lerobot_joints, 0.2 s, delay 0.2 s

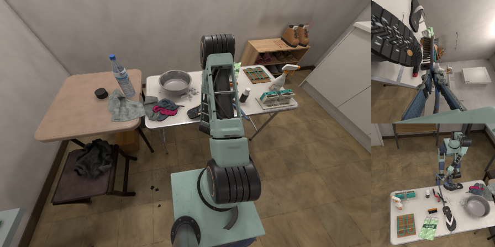R joints 4 59 -3 135 39 -87 94, 491 -237 137, 67 -71 -19, 22 -6 97, 9. Torso joints 306. Base. Camera -11 125 730, 55 -9 -83, -16 -99 0
{"j1.pos": 4.2, "j2.pos": 58.6, "j3.pos": -3.3, "j4.pos": 135.1, "j5.pos": 39.1, "j6.pos": -87.4, "j7.pos": 94.2, "grip.pos": 6, "t1.pos": 306.0, "forward.pos": 0.0, "left.pos": 0.0, "turn_left.pos": 0.0}

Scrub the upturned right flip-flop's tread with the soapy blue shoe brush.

{"j1.pos": 2.4, "j2.pos": 55.0, "j3.pos": -1.5, "j4.pos": 137.9, "j5.pos": 42.3, "j6.pos": -88.0, "j7.pos": 92.9, "grip.pos": 0, "t1.pos": 305.9, "forward.pos": 0.0, "left.pos": -0.1, "turn_left.pos": 0.0}
